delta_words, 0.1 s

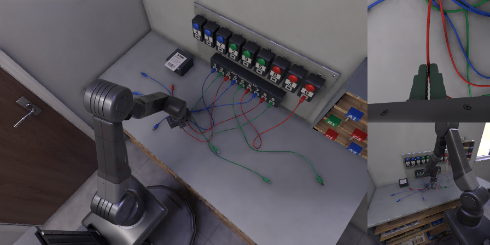R -138 1065 497, -3 99 10, 91 -2 41, 3. Base. Camera 1145, -11 90 43, 99 12 0

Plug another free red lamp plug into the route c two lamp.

R right 2 up 14 near 31 tipnear 2 cw 1 open 1 B500500500
